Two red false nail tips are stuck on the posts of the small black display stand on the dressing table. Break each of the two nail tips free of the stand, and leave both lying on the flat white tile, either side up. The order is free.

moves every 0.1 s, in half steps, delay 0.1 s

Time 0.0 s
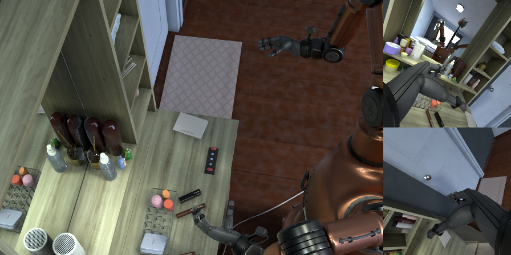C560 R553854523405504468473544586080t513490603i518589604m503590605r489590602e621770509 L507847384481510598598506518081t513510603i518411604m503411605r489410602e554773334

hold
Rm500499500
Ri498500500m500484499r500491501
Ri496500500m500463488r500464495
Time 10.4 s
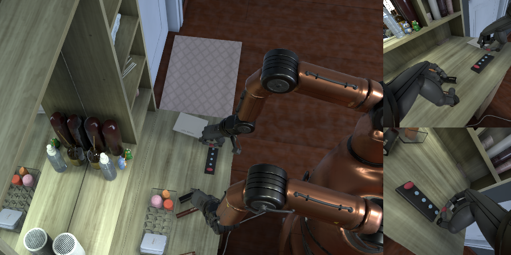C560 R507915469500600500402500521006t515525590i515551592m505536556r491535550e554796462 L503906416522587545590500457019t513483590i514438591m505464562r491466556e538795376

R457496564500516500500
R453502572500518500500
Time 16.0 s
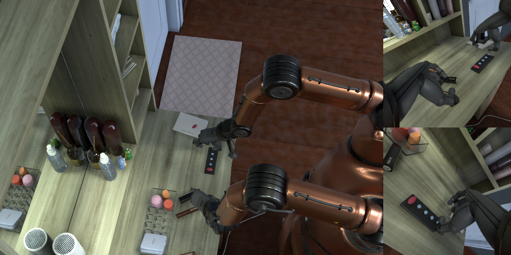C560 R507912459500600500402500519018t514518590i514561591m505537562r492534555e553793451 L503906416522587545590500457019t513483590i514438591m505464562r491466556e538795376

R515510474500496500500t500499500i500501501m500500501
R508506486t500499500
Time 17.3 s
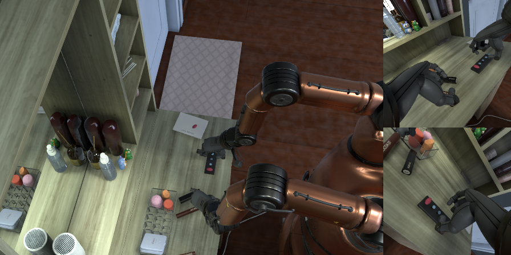C560 R508914453500600500402500517016t514519590i514559591m505537562r492534555e553795447 L503906416522587545590500457019t513483590i514438591m505464562r491466556e538795376

R492504468t501507499i501493498m500500498r500500498
R493508469t500498501i499502501m500500501r500500501
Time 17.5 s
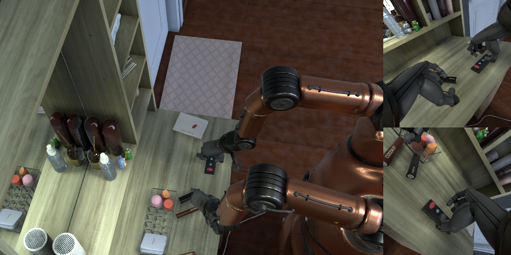C560 R507915450500600500402500517012t514522590i514557590m505537561r492534555e553795444 L503906416522587545590500457019t513483590i514438591m505464562r491466556e538795376

R496514474
R497516483
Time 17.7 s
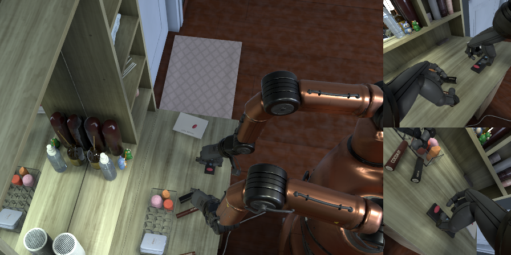C560 R506916447500600500402500517013t514521590i514558591m505536562r492534555e552797441 L503906416522587545590500457019t513483590i514438591m505464562r491466556e538795376

R499518491
R501516497i500501500
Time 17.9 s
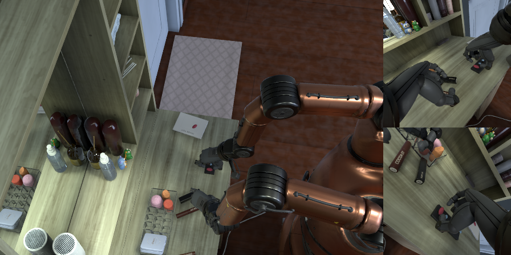C560 R506918446500600500402500517016t514519591i514559591m505536562r492534556e552799440 L503906416522587545590500457019t513483590i514438591m505464562r491466556e538795376

R500512500
R500506500
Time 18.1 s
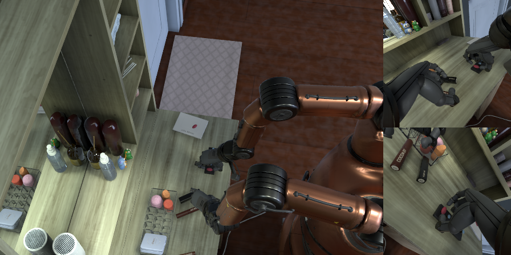C560 R506920446500600500402500517016t514519591i514560591m505537562r492534556e551800440 L503906416522587545590500457019t513483590i514438591m505464562r491466556e538795376

hold
hold
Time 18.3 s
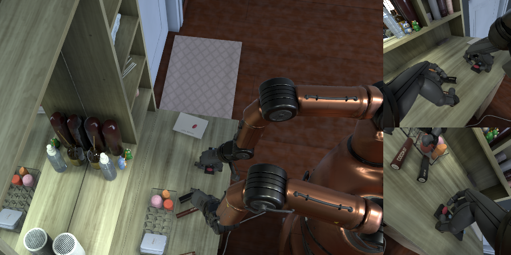C560 R506920446500600500402500517016t514519591i514560591m505537562r492534556e551800440 L503906416522587545590500457019t513483590i514438591m505464562r491466556e538795376

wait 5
Rt500505500i500496500
Rt501505500
R498500501i501495501
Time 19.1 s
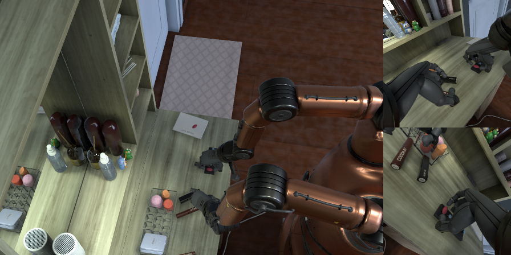C560 R506920446500600500402500517013t514521591i514558591m505537562r492534556e551800440 L503906416522587545590500457019t513483590i514438591m505464562r491466556e538795376

Ri500495501
Ri501495500
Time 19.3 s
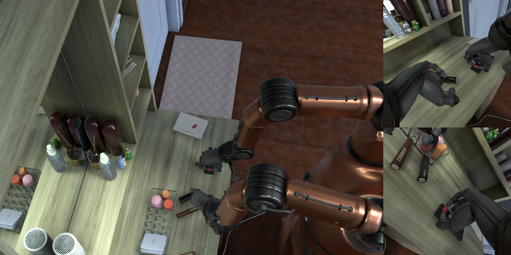C560 R506920446500600500402500517010t515524591i515555592m505537562r492534556e551800440 L503906416522587545590500457019t513483590i514438591m505464562r491466556e538795376

Rt499497499i500499499
Rt500500499i501497498m500500499r500500499
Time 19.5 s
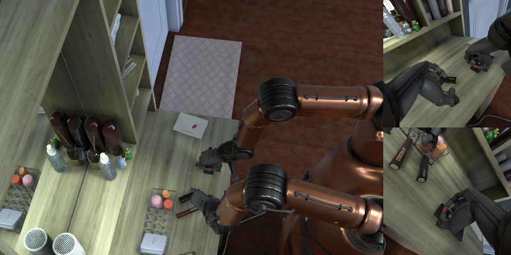C560 R506920446500600500402500517009t515523591i515554592m505537562r492534556e551800440 L503906416522587545590500457019t513483590i514438591m505464562r491466556e538795376

Rt500504498i501496497m500500497r500500497
Rt500503499i500497498
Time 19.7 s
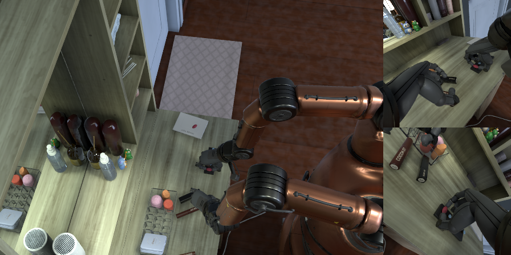C560 R506920446500600500402500517009t514522590i515553591m505536562r492534555e551800440 L503906416522587545590500457019t513483590i514438591m505464562r491466556e538795376

Rt500503499i500496499m500500497
Rm500500497r500500498
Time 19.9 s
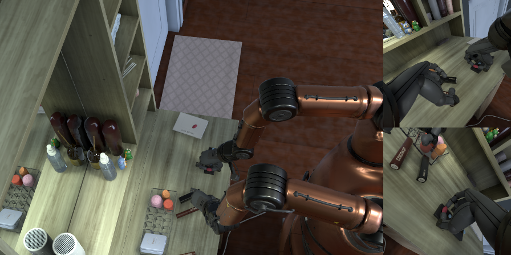C560 R506920446500600500402500517008t514524590i515552590m505537560r492534553e551800440 L503906416522587545590500457019t513483590i514438591m505464562r491466556e538795376

Rt500503499r500500498
Rm500500498
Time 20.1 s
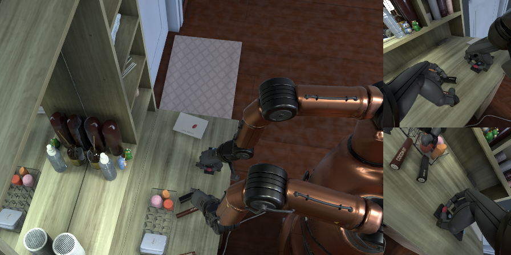C560 R506920446500600500402500517007t514524590i515552591m505537558r492534552e551800440 L503906416522587545590500457019t513483590i514438591m505464562r491466556e538795376

Rr500501498
R500502500
R500504500
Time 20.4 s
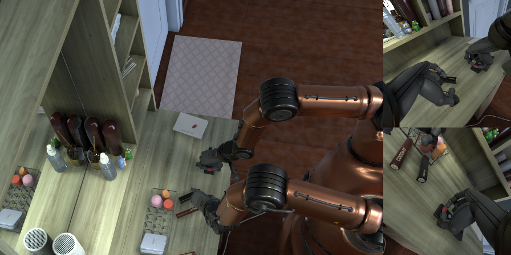C560 R506920446500600500402500517007t514524590i515552591m505537556r492535550e551800440 L503906416522587545590500457019t513483590i514438591m505464562r491466556e538795376

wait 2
R500498500
R500492500
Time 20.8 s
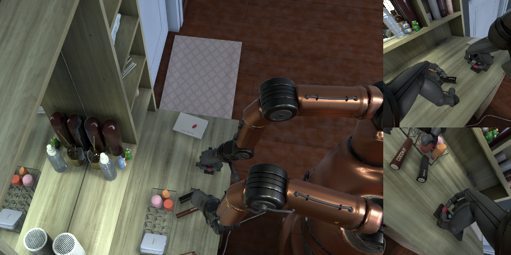C560 R506920446500600500402500517007t514524590i515552591m505537556r492535550e551800440 L503906416522587545590500457019t513483590i514438591m505464562r491466556e538795376

R500486500t501503499i501495499
R500482500
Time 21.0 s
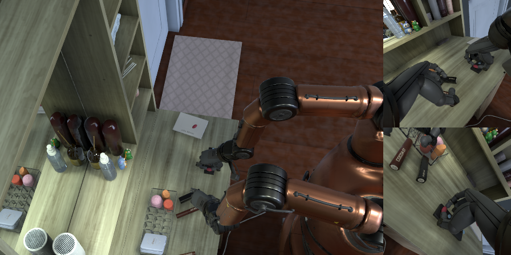C560 R506919446500600500402500517006t514525590i515551591m505537556r492535550e552799440 L502906416522587545590500457019t513483590i514438591m505464562r491466556e538795376

R502486499
hold
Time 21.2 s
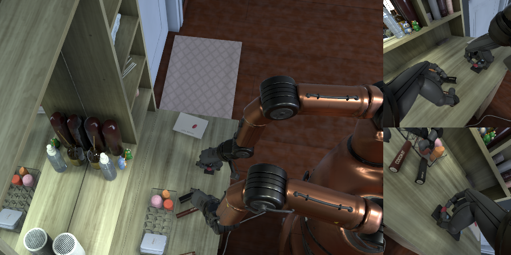C560 R506917446500600500402500517006t515525590i515551592m505537556r492535550e552797440 L503906416522587545590500457019t513483590i514438591m505464562r491466556e538795376

hold
Rt500504499i501495498
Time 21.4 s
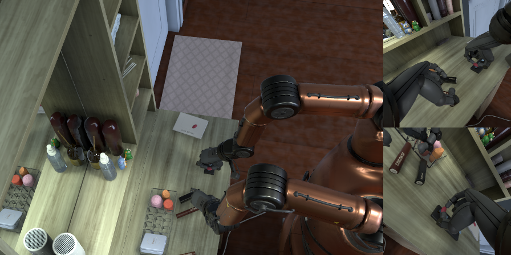C560 R506917446500600500402500517006t515525590i515551592m505537556r492535550e552797440 L503906416522587545590500457019t513483590i514438591m505464562r491466556e538795376

R499498503
R495496515500496500500
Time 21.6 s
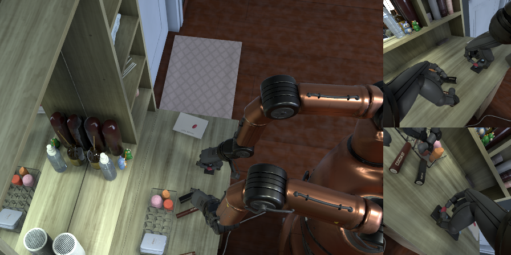C560 R506917446500600500402500517006t515525590i515550592m505537556r492535550e552797440 L503906416522587545590500457019t513483590i514438591m505464562r491466556e538795376

R488492531500492500500
R481490545500488500500
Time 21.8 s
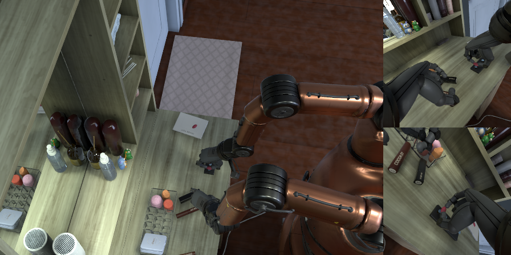C560 R505916448500600500401500516006t515525591i516550592m505537556r492535550e552797444 L503906416522587545590500457019t513483590i514438591m505464562r491466556e538795376

R477490554500486500500
R472492565500484500500
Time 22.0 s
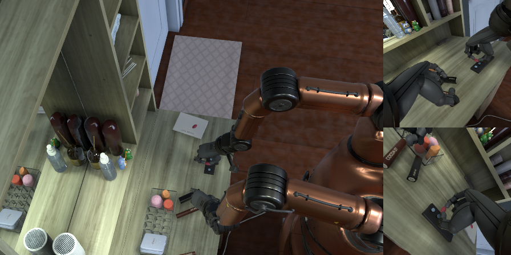C560 R503915453500600500401500511006t515525591i516550592m505537556r492535550e552797452 L503906416522587545590500457019t513483590i514438591m505464562r491466556e538795376

R468494574498482501500
R464498583498480501500
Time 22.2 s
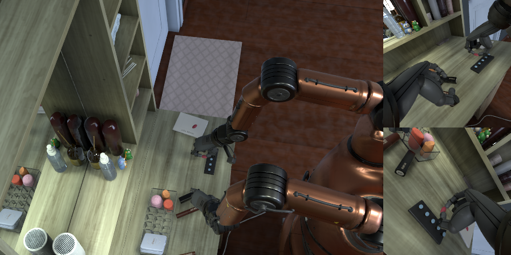C560 R500915460500600500400500504006t515525591i516550592m505537556r492535550e553798462 L503906416522587545590500457019t513483590i514438591m505464562r491466556e538795376

R461500590500478500500
R462504587500478500500
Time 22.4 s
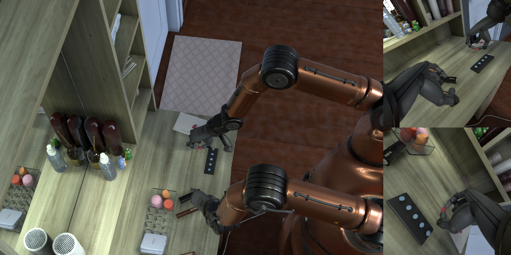C560 R496915469500600500400500497006t515525591i516550592m505537556r492535550e556801475 L503906416522587545590500457019t513483590i514438591m505464562r491466556e538795376

R466508582500480500500
R472512573500486500500
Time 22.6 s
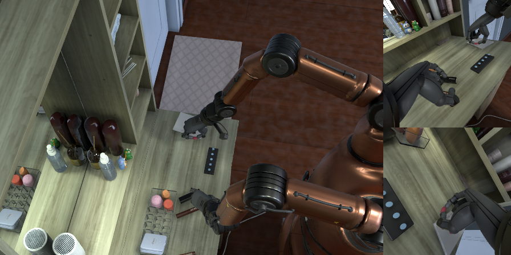C560 R491915478500600500401500489006t515525591i516550592m505537556r492535550e561808487 L503906416522587545590500457019t513483590i514438591m505464562r491466556e538795376

R476514564500492500500
R480518548
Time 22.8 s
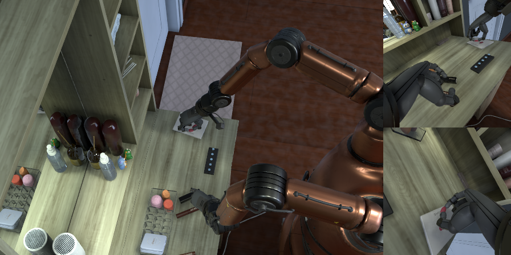C560 R489917486500600500401500484006t515525591i516550592m505537556r492535550e566816496 L503906416522587545590500457019t513483590i514438591m505464562r491466556e538795376

R484520536
R490518522
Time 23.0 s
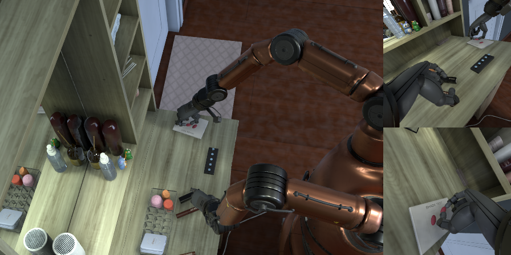C560 R486919491501600500401501483006t515525591i516550592m505537556r492535550e568823499 L503906416522587545590500457019t513483590i514438591m505464562r491466556e538795376

R496516512501500502500
R499510503
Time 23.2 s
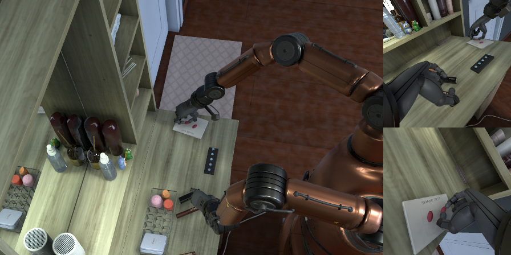C560 R486921493501600500401500484006t515525591i516550592m505537556r492535550e569826500 L503906416522587545590500457019t513483590i514438591m505464562r491466556e538795376

hold
R499500498
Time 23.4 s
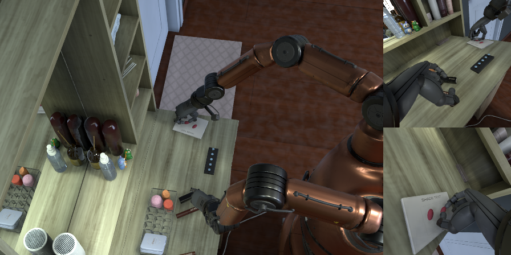C560 R486922493500600500401500483006t515525591i516550592m505537556r492535550e568826499 L503906416522587545590500457019t513483590i514438591m505464562r491466556e538795376

hold
Rt500504498i500497498
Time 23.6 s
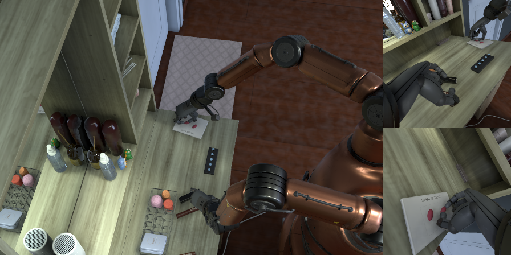C560 R485922493500600500401500483006t515525591i516550592m505537556r492535550e568826499 L503906416522587545590500457019t513483590i514438591m505464562r491466556e538795376

Rt500501499i500499499
Rt500499500i500501500
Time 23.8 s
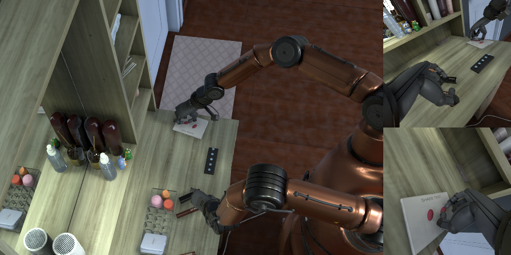C560 R485922493500600500401500483006t515525591i515550592m505537556r492535550e568826499 L503906416522587545590500457019t513483590i514438591m505464562r491466556e538795376

Rt500496501i500503500
Rt500494500i500505500
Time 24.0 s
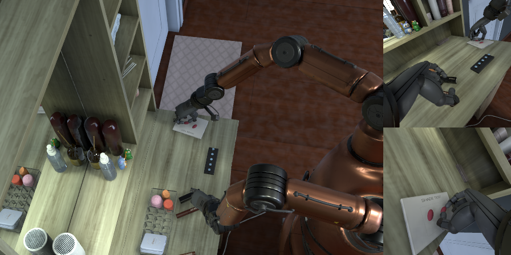C560 R485922493500600500401500483007t515524591i515551592m505537556r492535550e568826499 L503906416522587545590500457019t513483590i514438591m505464562r491466556e538795376

Rt499493501i499508500m500500503r500499502
Rt499498500i499506500m500500504r500499504
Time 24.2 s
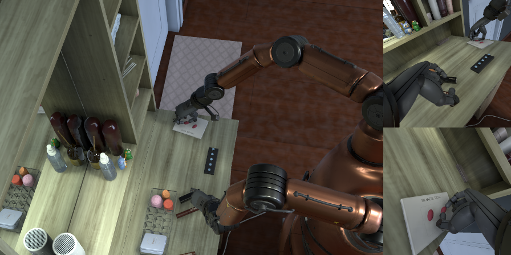C560 R485922493500600500401500483012t515521591i515554592m505537556r492535550e568826499 L503906416522587545590500457019t513483590i514438591m505464562r491466556e538795376

Ri499503500m500500504r500499504
Rt500502499m500500503r500500503
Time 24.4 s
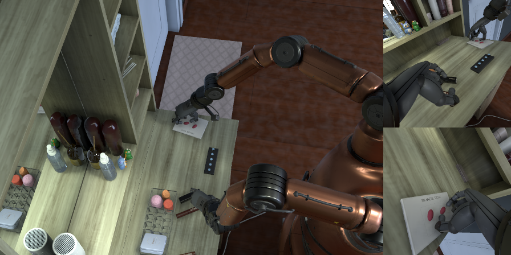C560 R485922493500600500401500483016t514519591i515558592m505536559r492534552e568826499 L503906416522587545590500457019t513483590i514438591m505464562r491466556e538795376

Rm500500502r500500502
hold
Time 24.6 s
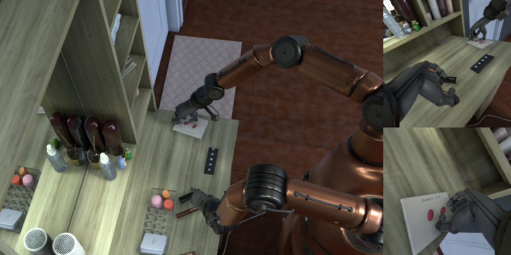C560 R485922493500600500401500483014t514520590i514558592m505536562r492534555e568826499 L503906416522587545590500457019t513483590i514438591m505464562r491466556e538795376

Rm500500501r500500501
hold
R502496499t499495500i499505500 Lt500505500i499495500
R503482501t499487504i499516506 L503496498t500512506i499485509
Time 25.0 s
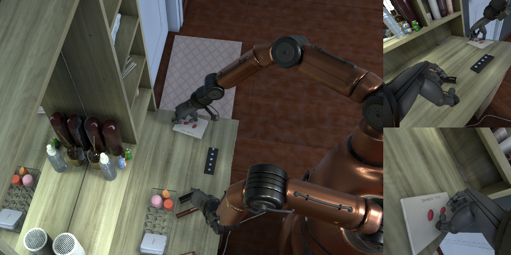C560 R485922493500600500401500483016t514520590i514559592m505536562r492534555e568826499 L503906416522587545590500457020t513484590i514437591m505464562r491466556e538795376

R504464500t499483511i498522513 L506494494t500516512i499478514
R513450502498506501500t500480513i500524511 L508490490t499520512i500478509
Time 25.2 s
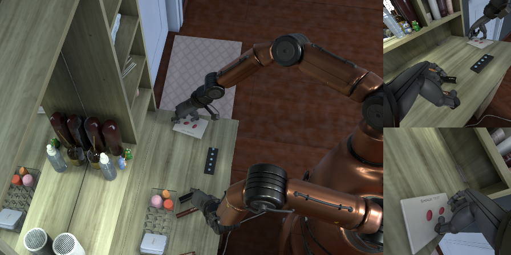C560 R486918493500600500401500483033t513509595i513574599m505536562r492534555e569822500 L503905416522587545590500457037t514493597i512423602m505464562r491466556e539794376

R524446504494514501500t500480508 L509490488t501517507i501488502
R532450506489524502500t501487503i501506500 L512488485t500511501
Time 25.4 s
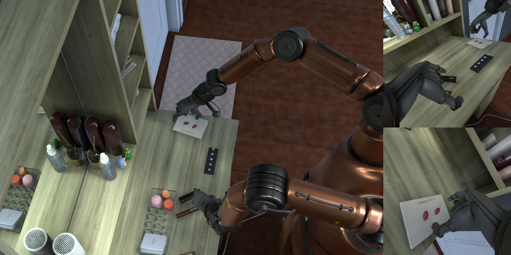C560 R488912494499600498401499488053t513496604i513588604m505536562r492534555e569814500 L504904415522587545590500457055t513506604i513412604m505464562r491466556e539793375

R540456508488530503500t499494500 L514486484t499505500
R544462510486532504500t499498500 L515482482
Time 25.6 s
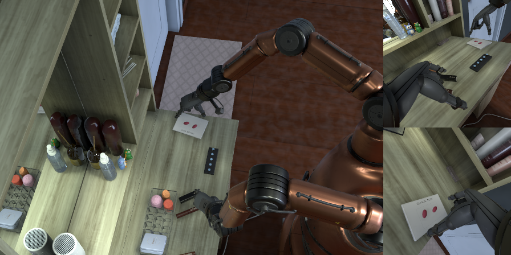C560 R492908494498600494400498499059t514490604i513588604m505536562r492534555e569805498 L505903413522587545590500457060t513510603i513411604m505464562r491466556e539791374

R548466510486532504500 L516480481t499501500
R552472512488532503500t500499500 L520480478
